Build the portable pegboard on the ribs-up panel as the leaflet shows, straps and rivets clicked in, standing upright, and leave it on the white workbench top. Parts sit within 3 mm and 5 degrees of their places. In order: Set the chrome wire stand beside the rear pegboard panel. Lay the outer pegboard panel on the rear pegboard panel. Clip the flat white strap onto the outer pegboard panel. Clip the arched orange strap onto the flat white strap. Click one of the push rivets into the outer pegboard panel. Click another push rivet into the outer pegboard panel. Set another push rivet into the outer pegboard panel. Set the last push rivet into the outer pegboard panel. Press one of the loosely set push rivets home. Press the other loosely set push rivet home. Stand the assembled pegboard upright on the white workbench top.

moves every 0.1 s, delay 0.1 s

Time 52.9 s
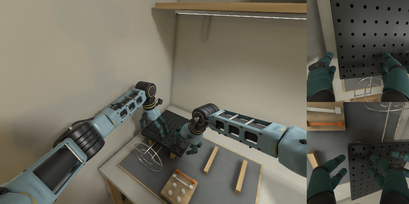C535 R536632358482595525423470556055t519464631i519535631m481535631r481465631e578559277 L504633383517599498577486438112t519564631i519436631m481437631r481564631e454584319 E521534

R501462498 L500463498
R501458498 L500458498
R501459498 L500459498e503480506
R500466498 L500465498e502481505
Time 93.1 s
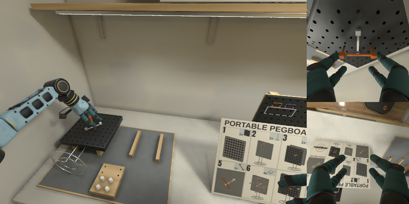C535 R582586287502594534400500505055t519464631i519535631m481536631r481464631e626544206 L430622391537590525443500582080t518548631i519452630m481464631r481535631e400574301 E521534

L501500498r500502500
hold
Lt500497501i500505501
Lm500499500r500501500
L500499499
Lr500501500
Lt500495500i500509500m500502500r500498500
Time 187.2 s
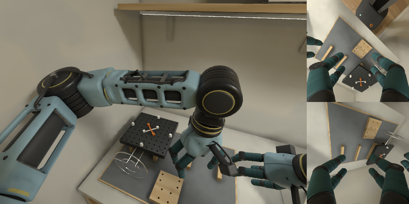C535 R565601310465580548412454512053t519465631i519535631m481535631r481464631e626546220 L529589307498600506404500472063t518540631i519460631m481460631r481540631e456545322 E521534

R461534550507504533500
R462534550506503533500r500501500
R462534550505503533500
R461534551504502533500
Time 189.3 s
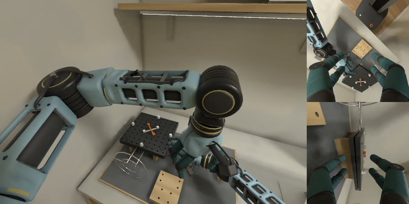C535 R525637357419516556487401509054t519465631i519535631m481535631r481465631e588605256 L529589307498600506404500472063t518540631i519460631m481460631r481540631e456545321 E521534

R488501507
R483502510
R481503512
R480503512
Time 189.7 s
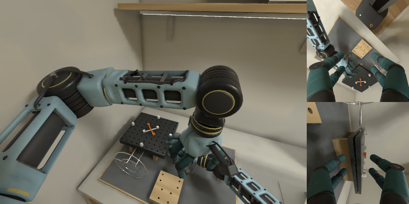C535 R521638360419516556487401509054t519465631i519535631m481535631r481465631e585604258 L529589307498600506404500472063t518540631i519460631m481460631r481540631e456545321 E521534

R483503510
R487502507
R492501503
R496500501500500500500
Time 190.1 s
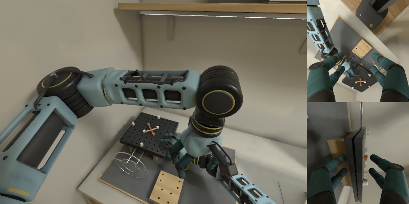C535 R517639363419516556487401509054t519465631i519535631m481535631r481465631e578604262 L529589307498600506404500472063t518540631i519460631m481460631r481540631e456545321 E521534

hold
Rt500505500i500495500m500495500r500505500
hold
Rt500505500i500495500m500495500r500505500
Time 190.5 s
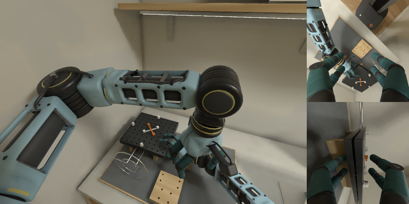C535 R516639363418516556487401509050t519467631i519533631m481533631r481467631e577603262 L529589307498600506404500472063t518540631i519460631m481460631r481540631e456545321 E521534

Rt500505500i500495500m500495500r500505500
Rt500505500i500495500m500495500r500504500
Rt500505500i500495500m500495500r500504500
Rt500505500i500495500m500495500r500504500
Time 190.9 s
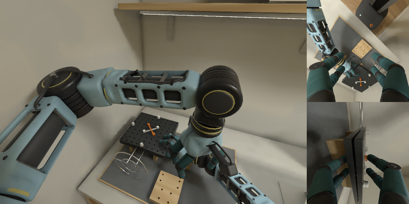C535 R516639364419516556487401509038t519473631i519528631m481527631r481472631e577603262 L529589307498600506404500472063t518540631i519460631m481460631r481540631e456545321 E521534

Rt500505500i500495500m500495500r500504500
Rt500505500i500495500m500495500r500504500
Rt500505500i500495500m500495500r500504500
Rt500505500i500495500m500495500r500504500
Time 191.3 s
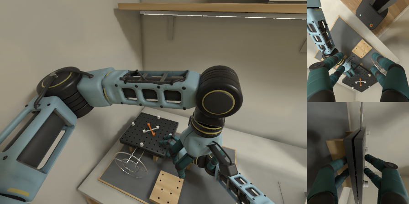C535 R516639364419516556487401509026t519480631i519522631m481521631r481477631e577603262 L529589307498600506404500472063t518540631i519460631m481460631r481540631e456545321 E521534

Rt500505500i500495500m500495500r500504500
Rt500500499i500499500m500501500r500504501
Rm500501500r500504501
Rt500500499r500502500
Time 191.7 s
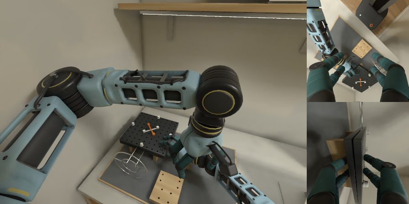C535 R516639364419516556487401509023t519481631i519520632m481520631r481481631e577603262 L529589307498600506404500472063t518540631i519460631m481460631r481540631e456545321 E521534

Rt500509498i500487496m500487496r500510496
Rt500517494i500475489m500476490r500521490
Rt500521491i500468484m500469485r500529485
hold
Ri500470485m500471486
hold
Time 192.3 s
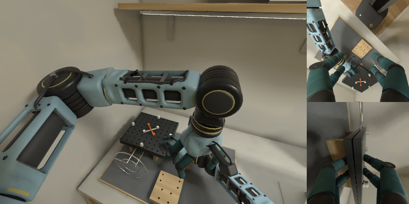C535 R516639364419516556487401509018t519483631i519518631m481517631r481483631e577603262 L529589307498600506404500472063t518540631i519460631m481460631r481540631e456545321 E521534

hold
hold
hold
hold
R501498498
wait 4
R500496498
R500493498
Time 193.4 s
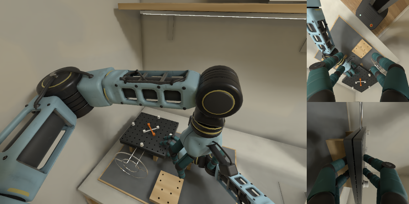C535 R516639363419516556487401509018t519483631i519518631m481517631r481483631e577603262 L529589307498600506404500472063t518540631i519460631m481460631r481540631e456545321 E521534

R500487498
R500482498
R500477499
R500473499
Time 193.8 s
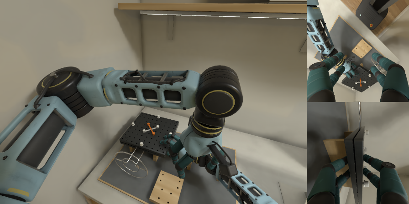C535 R516636363419516556487401509018t519483630i519518631m481518631r481483630e579603262 L529589307498600506404500472063t518540631i519460631m481460631r481540631e456545321 E521534

R500471499
R500469498t500518493i500469484m500470485
R502470495502500500500i500468483m500469484r500525487
R506470492504501499500
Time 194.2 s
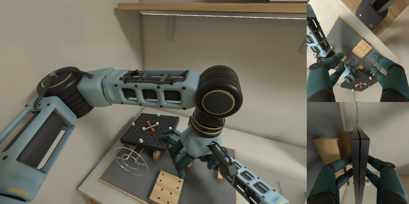C535 R516629363419517556486401509018t519485629i519519632m481519631r481485629e584600262 L529589307498600506404500472063t518540631i519460631m481460631r481540631e456545321 E521534

R512471485507502497500
R519471480510503495500
R526471473513504493500
R530472469516504491500
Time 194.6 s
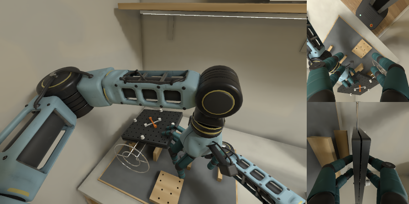C535 R519620361421517558482402505018t519485629i519519632m481519631r481485629e593597259 L529589307498600506404500472063t518540631i519460631m481460631r481540631e456545321 E521534

R533472466517504490500
R533473466518504490500t500516494i500467482m500468483r500524488
R533474466518504490500
R533476466518505490500
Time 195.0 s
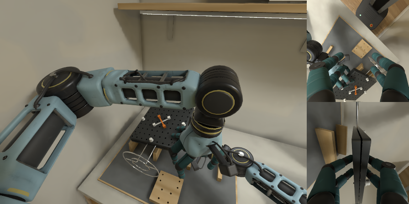C535 R529613352425516565471405491018t519485629i519519632m481519631r481485629e607593249 L528589307498600506404500472063t518540631i519460631m481460631r481540631e456545321 E521534

R533478466518505489500
R533480466518505489500
R533482466518505489500
R533483466518504489500
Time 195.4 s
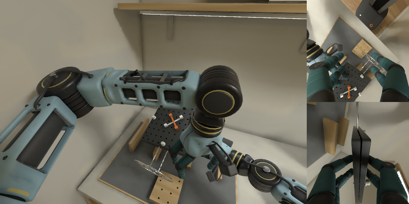C535 R539606342431513571459412477018t519485629i519519632m481519631r481485629e616590237 L528589307498600506404500472063t518540631i519460631m481460631r481540631e456545321 E521534

R533484466518505489500
R533485466518505488500
R533487467519505488500
R533490467519505488500
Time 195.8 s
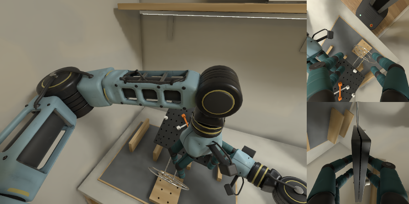C535 R550602332436509577448422465018t519485629i519519632m481519631r481485629e620590222 L528589307498600506404500472063t518540631i519460631m481460631r481540631e456545321 E521534

R533493467519505489500t500515495i500466481m500468482
R533496467518505489500
R534498467518505489500e474528447
R534499467518506489500e468529449
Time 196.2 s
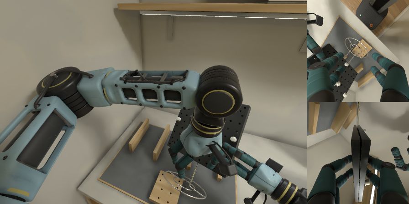C535 R560599322441502580437437455018t519485629i519519632m481519631r481485630e618595205 L528589307498600506404500472063t518540631i519460631m481460631r481540631e456545321 E521534

R535501467519506489500e463529452
R536502467519506489500e460528456
R536504467519506489500e457527461
R536506467518507489500e455526466
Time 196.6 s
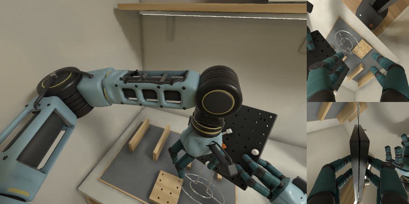C535 R570599312444495583428454448018t519485630i519519632m481518631r481484630e609602190 L529589307498600506404500472063t518540631i519460631m481460631r481540631e456545322 E521534

R536509466518507489500
R536511466518507489500
R536512466518506489500i500468482
R535512467518506489500
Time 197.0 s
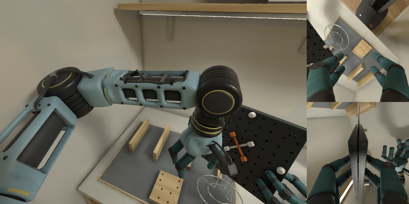C535 R581600302448487585420473447018t519484630i519518631m481518631r481484630e597608180 L529589307498600506404500472063t518540631i519460631m481460631r481540631e456545322 E521534

R532512469517506489500
R528510472516505491500
R522508477513504493500
R516506483510503495500
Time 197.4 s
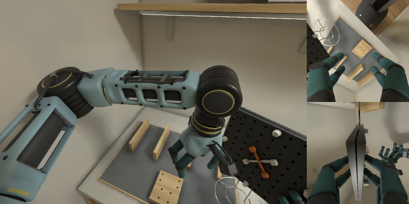C535 R591604293451479584415492448018t519484630i519518631m481518631r481483630e587612177 L529589307498600506404500472063t518540631i519460631m481460631r481540631e456545322 E521534

R509504489
hold
R501500497
hold
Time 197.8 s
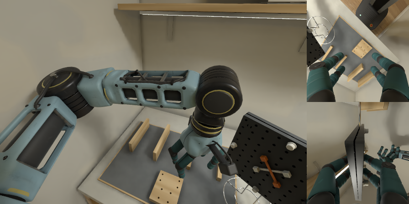C535 R596605289452475584413500450018t519483630i519517631m481517631r481483631e584614177 L529589307498600506404500472063t518540631i519460631m481460631r481540631e456545322 E521534

hold
R499499499502500501500
Rm500470484r500527486
hold
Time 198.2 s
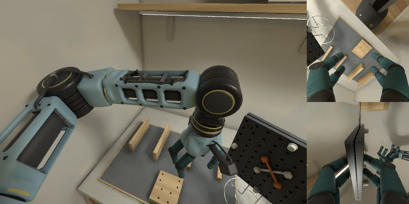C535 R596606289452474584413501450018t519483630i519517631m481517631r481483631e584614177 L529589307498600506404500472063t518540631i519460631m481460631r481540631e456545322 E521534

hold
hold
hold
R497498500
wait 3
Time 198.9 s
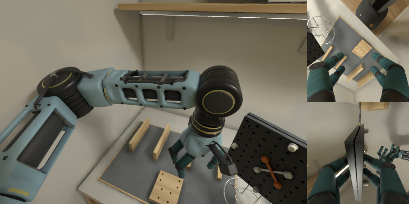C535 R596606289452474584413501450018t519483630i519517631m481517631r481483631e584614177 L529589307498600506404500472063t518540631i519460631m481460631r481540631e456545322 E521534

hold
E498501
E482503
E453507
E418511
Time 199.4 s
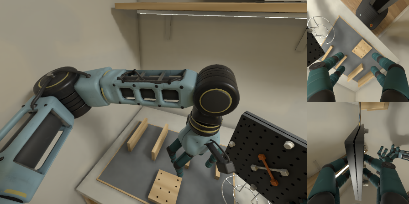C535 R594605292449474582415501448018t519483630i519517631m481517631r481483631e585614179 L526589308498600506405500469063t518540631i519460631m481460631r481540631e453545320 E519535

E388515
E371518
R498498499 E370518
E386516
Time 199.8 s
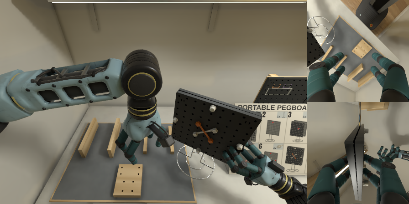C539 R558604325419474552446501416018t519483630i519517631m481517631r481483631e599613220 L490587311496600504427500431063t518540631i519460631m481460631r481540631e419544290 E494538

E416512
hold
hold
hold
